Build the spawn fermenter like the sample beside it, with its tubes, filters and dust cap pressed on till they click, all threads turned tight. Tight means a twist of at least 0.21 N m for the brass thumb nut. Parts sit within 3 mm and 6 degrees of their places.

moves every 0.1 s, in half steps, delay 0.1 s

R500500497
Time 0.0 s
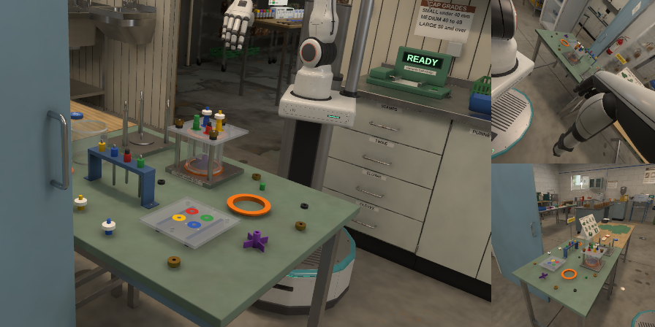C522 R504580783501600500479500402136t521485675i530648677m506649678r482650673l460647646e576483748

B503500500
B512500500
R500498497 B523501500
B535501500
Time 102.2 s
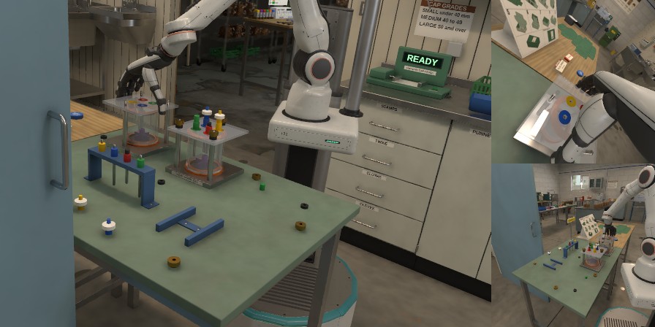C522 R425618647499600499417499556136t523468667i531661670m507660672r483659669l460650644e534489657

R503498500
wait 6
R503500500
R503502500
R503506500
R503508500
R503510500
R503498500
hold
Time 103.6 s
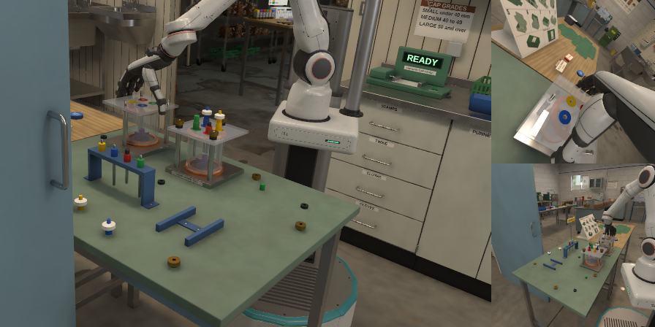C522 R425618647498600499417499556136t523468667i531662670m507660672r483659669l460650644e534489657

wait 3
R501498501
R501500501
R501502501
R503506500
R503508500
R501510501
R501512501
R500498500
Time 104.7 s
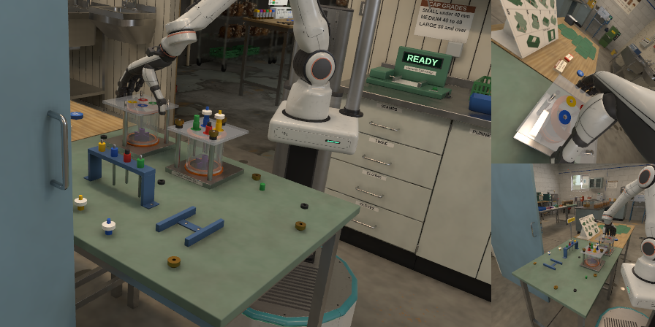C522 R425618647498600499417499556136t523468667i531662670m507660672r483659669l460650644e534490657

R501498501
hold
R503498500
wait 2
R503482500
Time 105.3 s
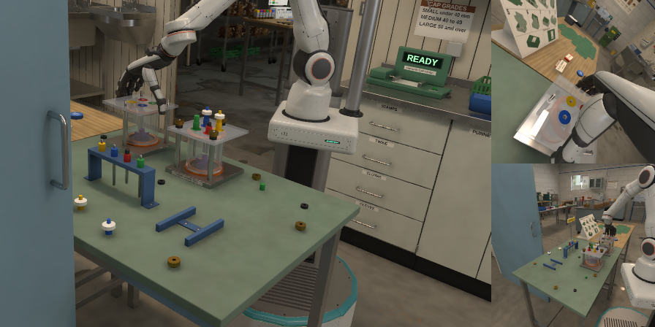C522 R425618647499600499417499556136t523468667i531661670m507660672r483659669l460650644e534489657

R503466500
R503456500t492513503i498476507m501491502
R501458501
R501472501
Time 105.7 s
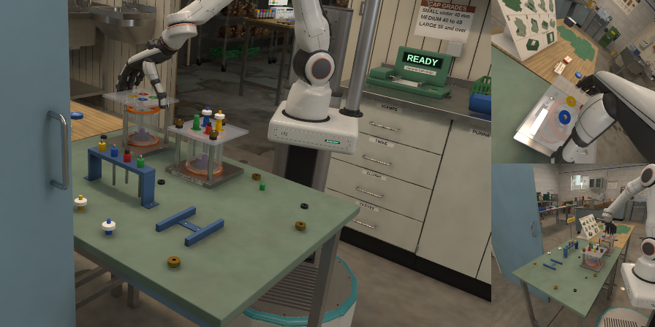C522 R425612647498600499417499556136t523468667i530661670m507660672r483659669l460650644e537488658

hold
hold
R501498499
hold
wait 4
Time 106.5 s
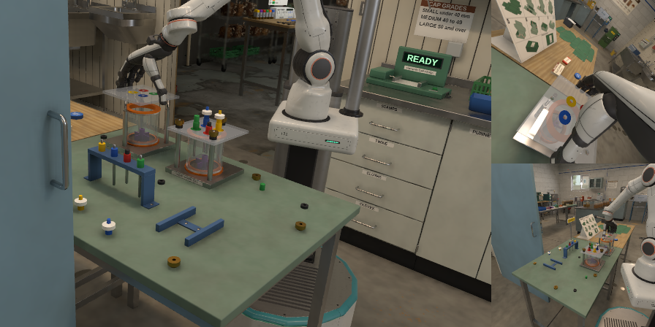C522 R425610647498600499417499556136t523468667i530661670m507660672r483659669l460650644e539488659

R501498499
R502500496
R500500494501500499500
R502502496
R501502499
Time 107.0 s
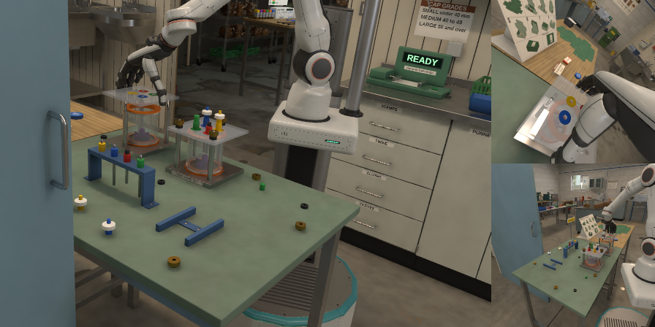C522 R425610646499600500417499556136t523468667i530661670m507660672r483659669l460650644e538488658

R503502500
R501502501
R501502501
R503504500
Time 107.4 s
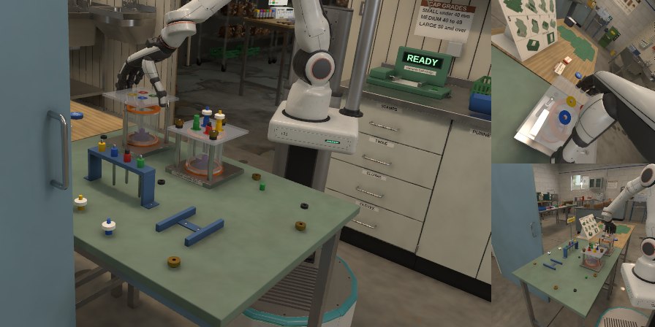C522 R425612647499600500417500556136t523468667i530661670m507660672r483659669l460650644e537488658

R503506500
R503508500
R503508500
R503508500
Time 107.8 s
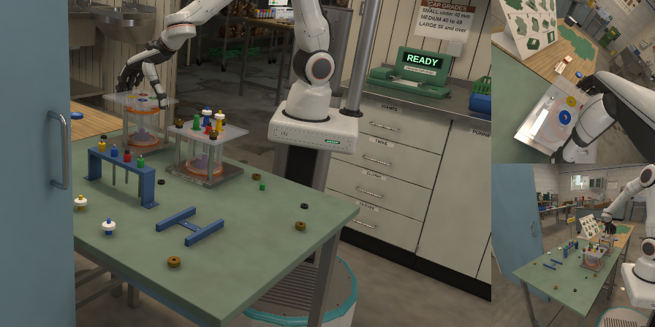C522 R425614647499600500417500556136t523468667i530661670m507660672r483659669l460650644e536489657

R503508500i500477507
R503508500
R501508499
R501508499
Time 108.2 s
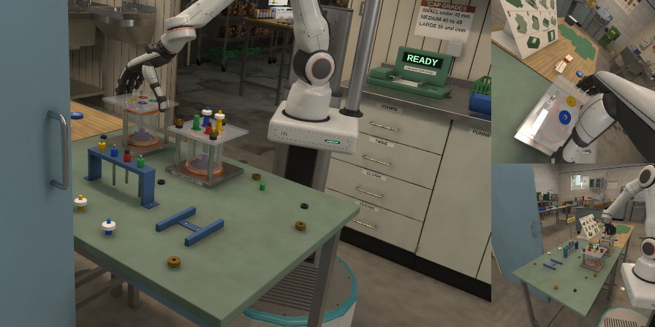C522 R425616647499600500417500556136t523468667i530661670m507660672r483659669l460650644e535489657

R503508500
R503508500
R503510500
R503508500
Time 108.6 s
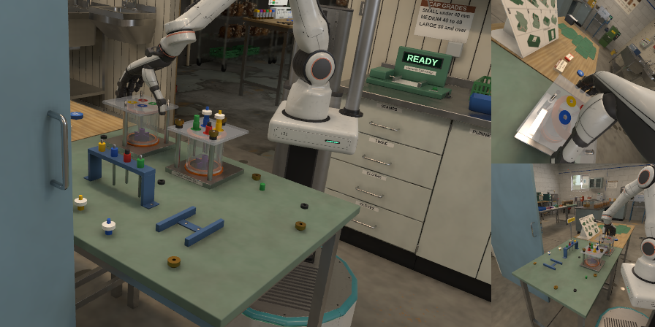C522 R425618647499600499417499556136t522468667i530661670m507660672r483659669l460650644e533490657

R503506500
R501496499
hold
hold
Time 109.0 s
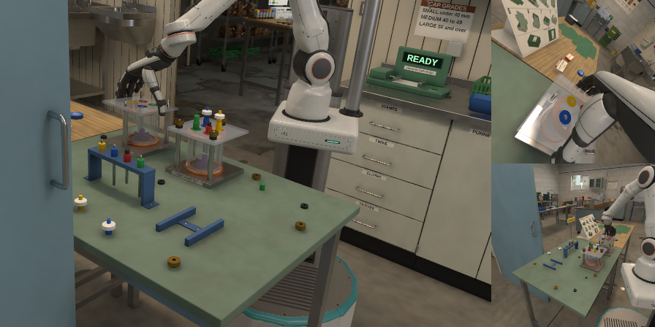C522 R425618647499600499417500556136t522468667i530661670m507660672r483659669l460650644e534490657

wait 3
R503500500
R503502500
R503504500
R503504500
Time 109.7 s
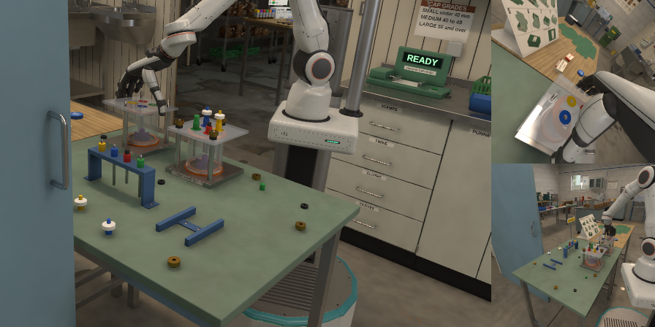C522 R425619647499600499417499556136t522468667i530662670m507660672r483659669l460650644e534490657

R503504500
R503506500
R503508500t494513503m500490502
R501498499500500500500
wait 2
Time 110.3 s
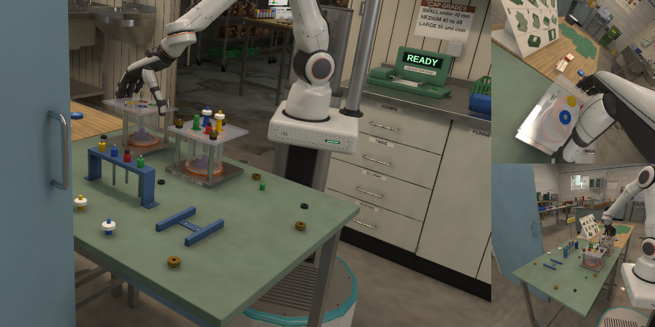C522 R425619647498600498417500556136t522468667i530661670m506660672r483659669l460650644e534490657

R503498500503500500500
hold
hold
hold
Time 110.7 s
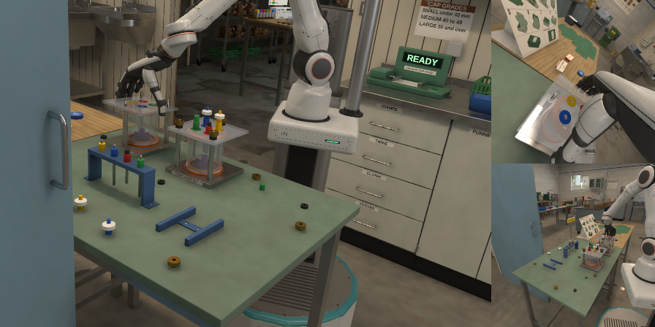C522 R425619646498600499417499556136t522468667i530662670m506660672r483659669l460650644e534490657

R501502499
hold
R503504500
hold
R503506500
hold
R501498499500500500500
hold
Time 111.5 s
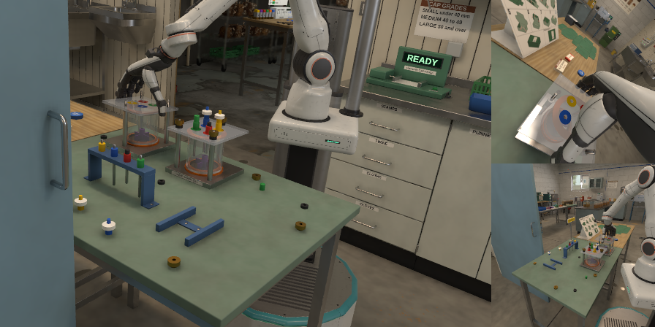C522 R425619646498600498417500556136t522468667i530662670m506660672r483659669l460650644e534490657

R501498499503500500500
hold
hold
hold
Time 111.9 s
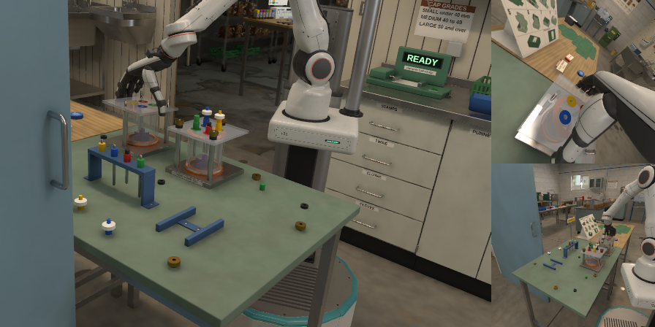C522 R425619647498600499417499556136t522468667i530662670m506660672r483659669l460650644e534490657

hold
R503500500501500499500
R503502500
hold
R503504500
R503506500
hold
R503508500
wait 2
R503510500
hold
R503512500
hold
R500498500500500500500
